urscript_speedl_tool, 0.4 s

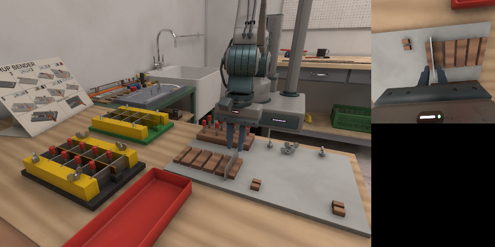R 128 291 508, -1 100 0, -88 -1 48, 18. Base. Camera 371, -1 40 92, 100 3 0

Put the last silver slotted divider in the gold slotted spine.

speedl(in_tool([0.002, -0.001, 0.013, 0.00, 0.00, 0.00]), a=5)
rq_move(213)
set_base([0.000, 0.000, 0.000])
